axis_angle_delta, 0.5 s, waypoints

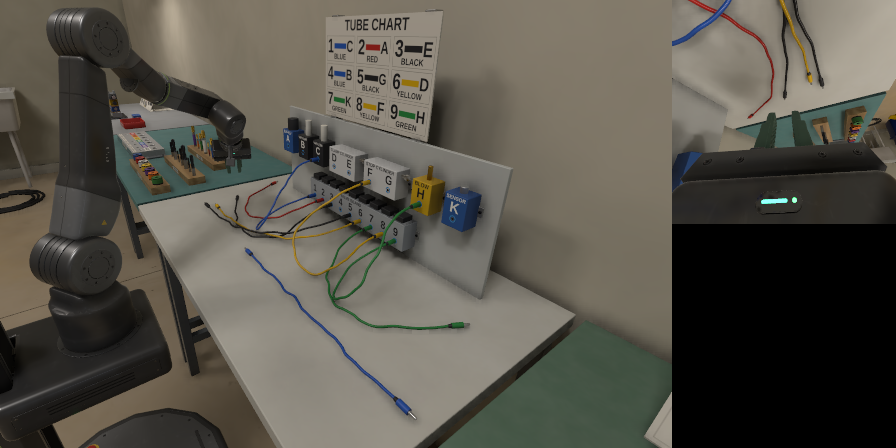R 526 320 1032, 20 54 -82, -94 34 0, 22. Base. Camera 106 -821 1422, 53 72 -45, 81 -59 1

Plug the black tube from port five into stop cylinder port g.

position: -6.4 13.3 -12.4; rotation: 0.01 0.00 1.00 21.7
base: 0.0 0.0 0.0
